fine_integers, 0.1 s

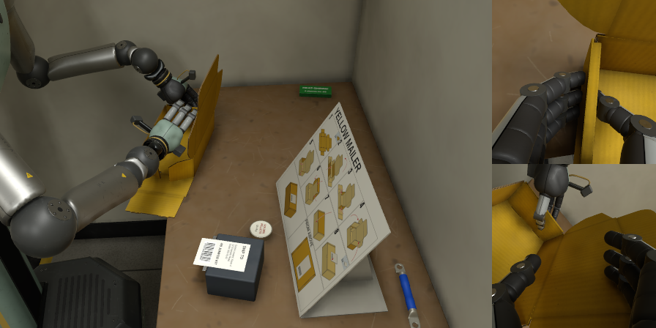R 504 26 164, 44 87 -20, 49 -5 87, 73, tips 0 -48 145, 23 42 146, 0 42 147, -23 44 146. L 562 222 43, 58 -18 -79, -33 -94 -3, 3, tips 0 25 143, 23 5 144, 0 4 144, -23 3 143. Base. Camera 486 -1057 942, 13 74 -66, 98 -19 -2
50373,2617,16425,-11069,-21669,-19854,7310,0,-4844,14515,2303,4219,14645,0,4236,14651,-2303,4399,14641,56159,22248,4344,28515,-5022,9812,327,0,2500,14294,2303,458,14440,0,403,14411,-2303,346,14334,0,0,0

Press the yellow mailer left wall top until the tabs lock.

47410,-900,14536,-12354,-19486,-18705,3556,0,-3017,14214,2303,3491,14544,0,3458,14551,-2303,3451,14540,55996,22250,3563,28573,-5035,9689,0,0,-293,13094,2303,1754,13648,0,1759,13636,-2303,1575,13693,-4,-20,-1
